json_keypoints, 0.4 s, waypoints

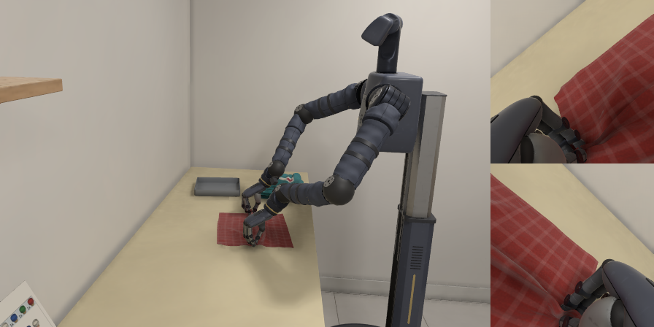R 538 -157 15, 1 0 -100, 99 16 1, 0, tips 15 37 124, 22 50 125, 4 49 124, -13 47 122, -28 49 109. L 496 149 15, 1 0 -100, -99 -15 -1, 0, tips 18 -39 124, 22 -52 126, 4 -48 125, -13 -47 122, -28 -49 109. Base. Camera 357 1784 726, 10 -96 -24, -99 -11 3
{"right": {"points": [537.5, -156.6, 135.0, 528.6, -158.1, 15.0, 548.3, -154.9, 15.1], "thumb": [15.0, 36.7, 124.1], "index": [21.8, 49.9, 125.4], "middle": [4.2, 48.5, 124.0], "ring": [-12.5, 47.5, 122.1], "little": [-27.6, 49.2, 109.1]}, "left": {"points": [494.9, 149.2, 135.3, 486.0, 147.7, 15.2, 505.8, 150.8, 15.4], "thumb": [18.0, -39.0, 123.6], "index": [22.2, -52.0, 126.0], "middle": [4.3, -48.3, 124.5], "ring": [-12.7, -46.6, 121.6], "little": [-28.0, -49.0, 109.2]}, "base": [0.0, 0.0, 0.000]}

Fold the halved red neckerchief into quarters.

{"right": {"points": [537.9, -157.9, 150.0, 528.7, -159.4, 29.9, 548.5, -156.2, 30.0], "thumb": [18.6, 66.2, 110.6], "index": [19.0, 33.0, 117.2], "middle": [5.1, 42.2, 120.4], "ring": [-12.5, 47.4, 122.1], "little": [-27.6, 49.1, 109.1]}, "left": {"points": [495.0, 149.6, 150.0, 485.6, 148.3, 30.0, 505.3, 151.4, 30.1], "thumb": [18.7, -66.3, 111.2], "index": [19.5, -33.1, 118.1], "middle": [5.2, -40.8, 120.5], "ring": [-12.7, -47.3, 121.6], "little": [-27.9, -49.8, 109.2]}, "base": [-0.2, 0.0, 0.000]}
